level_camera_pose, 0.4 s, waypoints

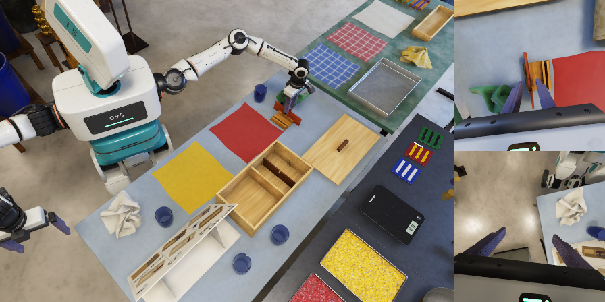R -544 967 276, 0 100 0, 91 0 42, 128. L 352 1136 994, 0 100 0, -70 0 -71, 36. Base. Camera 1211, 3 84 54, 100 -4 0
R364742319500600500591500542128 L588784499500600500430500429036 B500500500

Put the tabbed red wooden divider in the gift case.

L588784499500600499430500429000 B499500500
